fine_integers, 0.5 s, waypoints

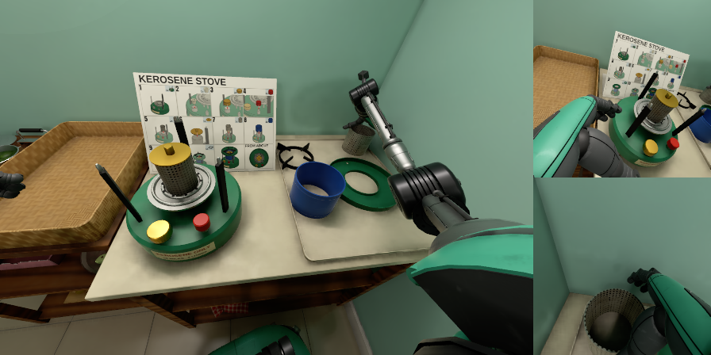R 592 -666 102, 40 -22 -89, -48 -88 0, 96, tips 15 -25 116, 21 120 115, 4 123 113, -13 120 114, -29 117 93. L 399 220 241, -15 -79 -59, -99 11 10, 96, tips 15 12 123, 21 -106 124, 4 -106 125, -13 -107 122, -28 -104 102. Base. Head -23 35. Camera 164 -35 438, 63 -33 -70, -39 -92 8
59216,-66625,10205,28559,-7367,6881,9600,1512,-2521,11584,2085,11986,11463,420,12336,11329,-1260,11964,11398,-2850,11652,9287,39916,21968,24058,15733,-16686,6859,9600,1509,1200,12309,2111,-10566,12423,398,-10620,12530,-1255,-10690,12154,-2812,-10439,10220,0,0,0,-4088,6025

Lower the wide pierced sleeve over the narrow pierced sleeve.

59953,-67005,8590,28540,-7365,6900,9600,1511,-2135,11719,2080,11458,11855,413,11691,11878,-1261,11798,11489,-2866,11480,9450,39911,21975,24058,15731,-16687,6861,9600,1505,1196,12310,2112,-10562,12425,398,-10616,12531,-1257,-10692,12153,-2813,-10437,10222,-2,2,3,-4088,6025
